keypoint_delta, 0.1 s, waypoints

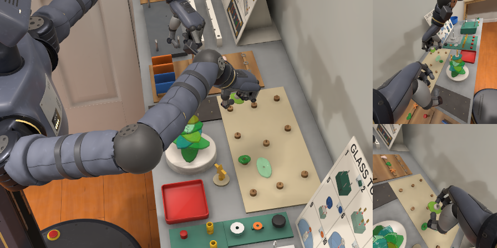R 54 1013 1116, -5 100 6, 83 0 56, 14, tips 18 27 106, 17 66 108, 6 45 63, -10 42 56, -22 42 51. L -87 965 1284, -22 94 -26, -79 -1 62, 16, tips 17 -26 107, 18 -68 108, 7 -44 74, -9 -41 66, -21 -39 60. Camera 2012, -5 69 72, 100 8 0

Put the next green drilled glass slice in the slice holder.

R559574508511500505489500490t500508497i502489495m500500501r500499501l500500501 L500500500496501503503501497t500500500i500500500m500500500l500500500
